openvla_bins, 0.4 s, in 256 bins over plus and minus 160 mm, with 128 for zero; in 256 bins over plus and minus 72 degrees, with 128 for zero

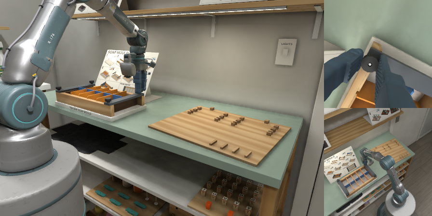R -114 -85 1130, -1 95 30, -41 27 -87, 26. Base. Camera 359, 1 -95 -30

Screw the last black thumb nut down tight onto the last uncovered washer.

124 126 134 128 205 153 0 128 128 128
